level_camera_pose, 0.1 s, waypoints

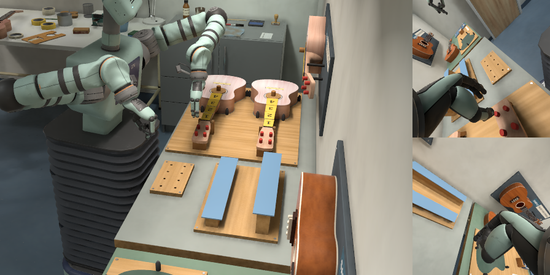R -154 647 1158, 0 100 0, 84 0 -54, 0, tips 17 37 67, 15 39 104, 5 37 62. L -26 778 1585, 4 99 13, 2 -14 99, 30, tips 12 -18 104, 20 -61 106, 6 -61 105. Base. Camera 934, 1 49 87, 100 -2 0
R462662540500600500584500446000t500500500i500500500m500500500 L494694646504599513502486599030t500500500i500500500m500500500 B500500500

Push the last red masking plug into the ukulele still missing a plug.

R461662540i499502500 L478684648503599514502486599031t500501500i501500500 B500501500
